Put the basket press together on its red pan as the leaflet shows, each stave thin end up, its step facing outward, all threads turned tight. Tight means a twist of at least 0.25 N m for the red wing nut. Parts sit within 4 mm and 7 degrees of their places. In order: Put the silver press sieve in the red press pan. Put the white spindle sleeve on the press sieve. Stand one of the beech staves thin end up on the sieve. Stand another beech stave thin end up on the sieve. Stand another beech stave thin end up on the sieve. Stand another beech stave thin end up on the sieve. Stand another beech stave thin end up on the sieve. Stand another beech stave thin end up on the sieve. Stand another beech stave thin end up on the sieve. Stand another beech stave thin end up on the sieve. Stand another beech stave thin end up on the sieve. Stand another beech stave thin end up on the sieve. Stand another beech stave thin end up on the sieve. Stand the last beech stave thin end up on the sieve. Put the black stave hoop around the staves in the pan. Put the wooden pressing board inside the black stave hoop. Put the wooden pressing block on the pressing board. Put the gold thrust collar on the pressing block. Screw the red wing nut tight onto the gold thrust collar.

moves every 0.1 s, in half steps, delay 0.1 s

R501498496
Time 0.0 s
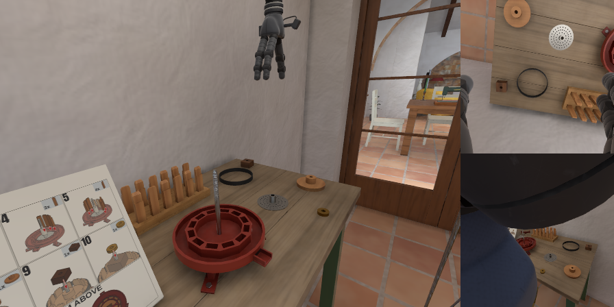C518 R531494453500600500447499415153t500408677i515590678m485590678e624377504

hold
R501498497
R501498497e495498506
Re492494507
Re490492507
Re490494509
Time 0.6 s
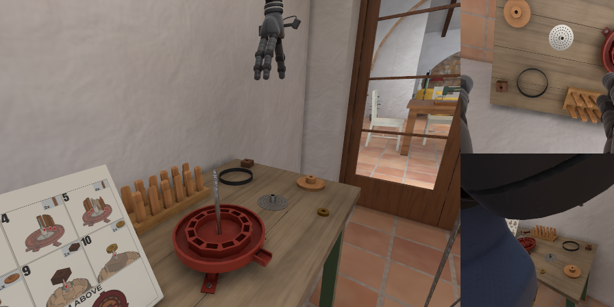C518 R531494453500600499447499415153t500408677i515590678m485590678e623376504

Re490490509
Re488486510
Re487486511
Re487486511
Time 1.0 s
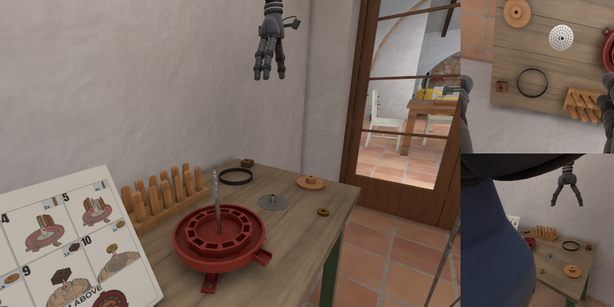C518 R531494453500600499447499415153t500408677i515590678m485590678e621373505

Re487486511
R501498496e487484511
Re487484511
Re488486510
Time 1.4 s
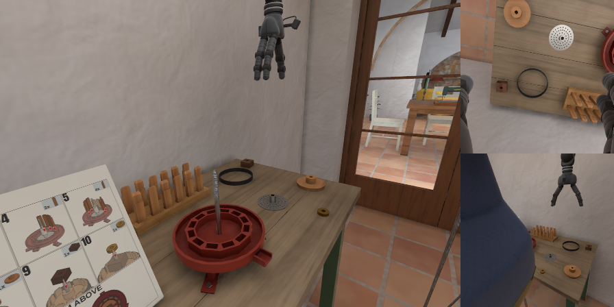C518 R531494453500600499447499415153t500408677i515590678m485590678e618369507

Re488488510
Re490488507
Re490488507
R503496495e492492507
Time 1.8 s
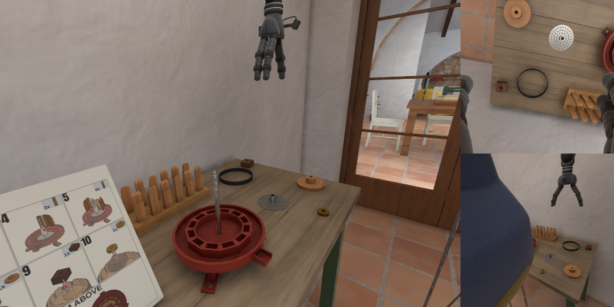C518 R531494453500600500447499415153t500408677i515590678m485590678e615365508

Re494494506
Re495496506
hold
R501496497e499500504
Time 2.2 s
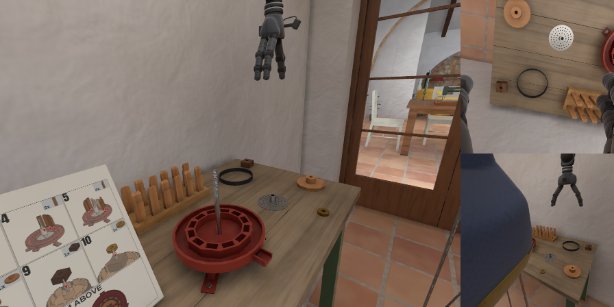C518 R531494453500600499447499415153t500408677i515590678m485590678e613362509

hold
hold
hold
hold
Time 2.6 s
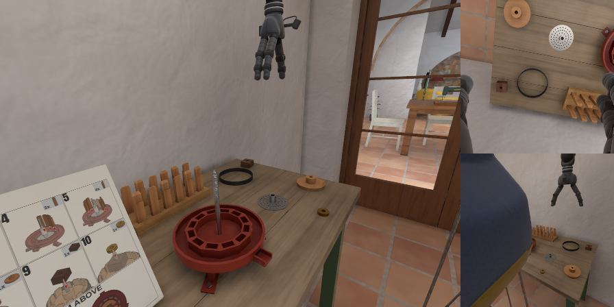C518 R532494453500600499447499415153t500408677i515590678m485590678e613362509

hold
B500504501
B502512504
B503521508
B504531512
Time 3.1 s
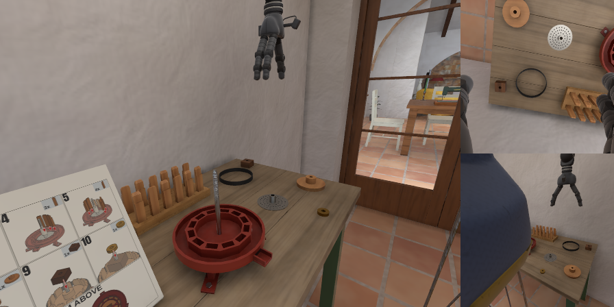C518 R530494452499600499447499415153t500408677i515590678m485590678e610362507

B505540515
B506548518
B506555521
B507561523
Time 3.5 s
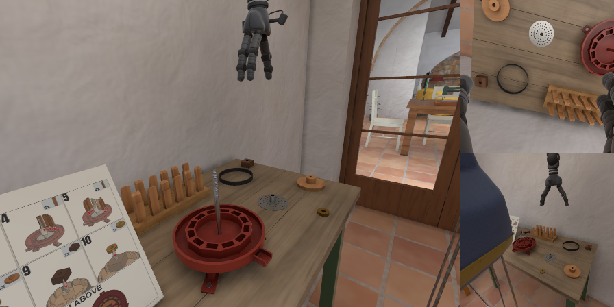C518 R514494432500600499451499413153t500408677i515590678m485590678e592361491

B507565525
B507568526
R501498496 B508570526
B508570526
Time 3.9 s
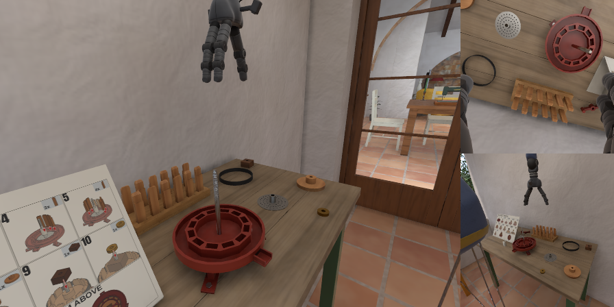C518 R495494404500600499457499410153t500408677i515590678m485590678e566361464

B508568526
B507565525
B507560523
B506554520
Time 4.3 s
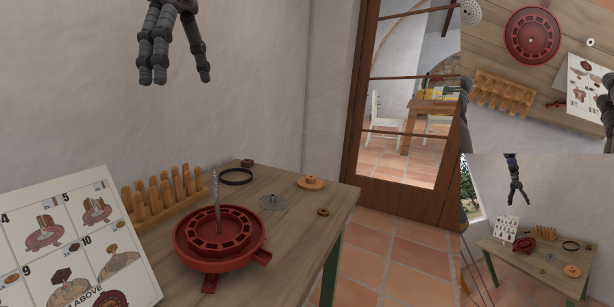C518 R470494363500600500464500407153t500408677i515590678m485590678e539362434

B506547518
B505539515
B503530511
B502520507
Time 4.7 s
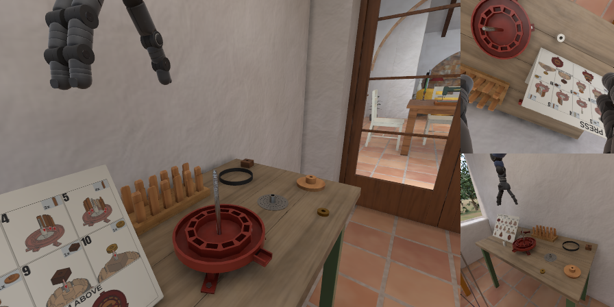C518 R456494337500600500469500405153t500408677i515590678m485590678e522362412

B501510504
hold
hold
hold
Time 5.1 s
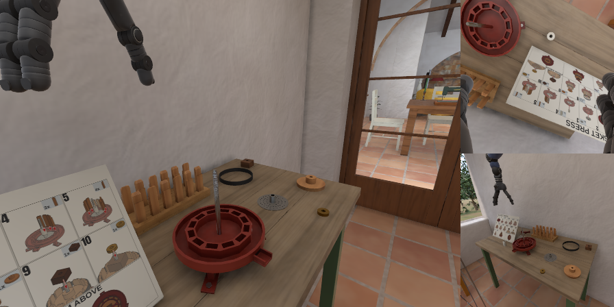C518 R453494330500600500471500404153t500408677i515590678m485590678e518362405

hold
hold
hold
hold
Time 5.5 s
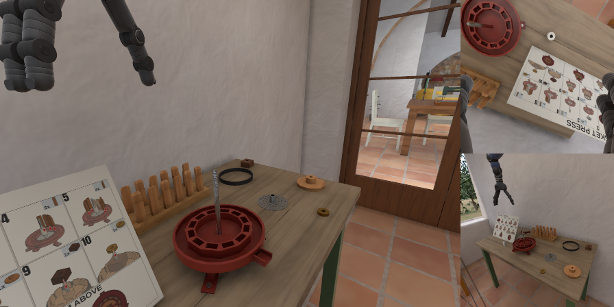C518 R453494330500600499471499404153t500408677i515590678m485590678e517362405

hold
R506494504t500501500i500499500m500499500
R510494510500498502500t500510500i500490500m500490500
R527514527502492504500t500512500i500488500m500488500
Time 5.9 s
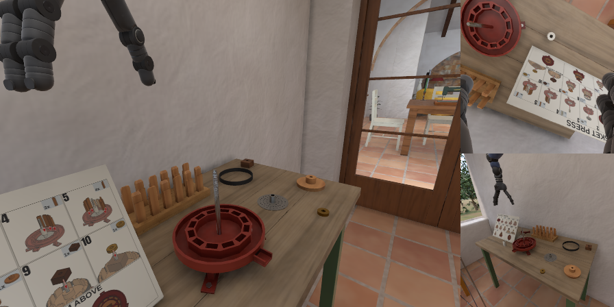C518 R454494330500600499471499404153t500408677i515590678m485590678e518362405

R544538548502488504500t500510499i500489499m500489499
R559560567502486506500t500508499i500490499m500490499e551538566
R566570579500484508500t500507500i500489500m500489500e563544573
R570574583500482508500t500506500i500488500m500488500e572552579
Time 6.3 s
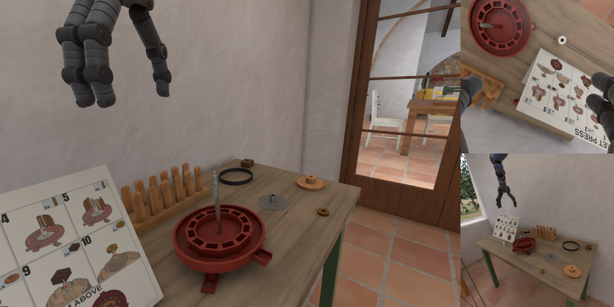C518 R461501340497600500478500402130t500423677i515574678m485574678e525366414

R570574583502482508500t500506500i500488500m500488500e578560581
R570574583502482508500t500507500i500488500m500488500e583564576
R572576581502482508500t500508500i500488500m500488500e593566576
R570574581500482508500t500509500i500488500m500488500e603564571
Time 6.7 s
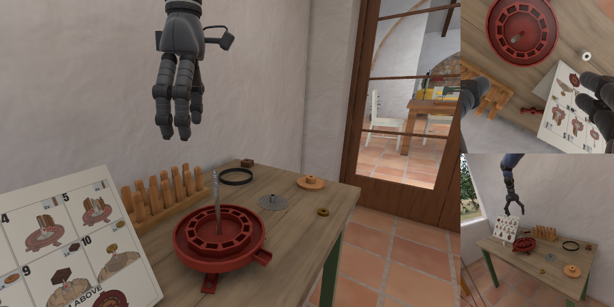C518 R476518359491600500492499400106t500431677i515560678m485560678e541377431

R572576581500482508500t500509500i500488500m500488500e611568567
R570576583500484510500t500509500i500488500m500488500e621572563
R570576583500484510500t500510500i500488500m500488500e629574556
R570574585500482508500t500509500i500488500m500488500e634574548
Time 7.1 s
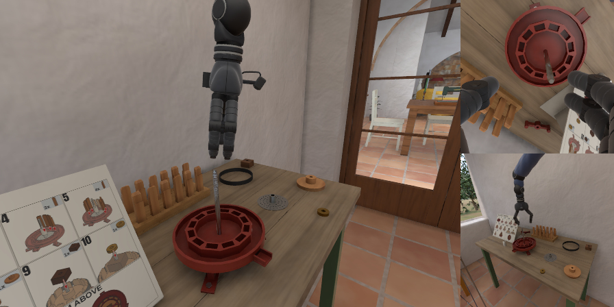C518 R490535377485599498505499400080t500442677i515545678m485545678e564391445

R570574585500482508500t500511500i500488500m500488500e644572542
R570574583500482510500t500512500i500494500m500494500e646570532
R570576581500482510500t500512500i500495500m500495500e635566520
R568574579498484508500t500512500i500496500m500496500
